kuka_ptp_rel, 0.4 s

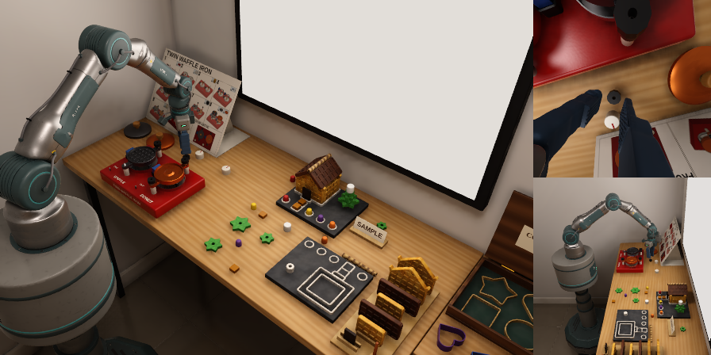R joints -19 53 85 0 43 47, 627 201 58, -1 -1 -100, 47 88 -1, 33. Torso joints 271. Base. Camera -185 -1105 1139, 53 56 -63, 73 -68 0

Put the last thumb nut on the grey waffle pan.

PTP_REL {A1 -0.10, A2 2.90, A3 -0.05, A4 0.08, A5 -3.04, A6 -7.12}
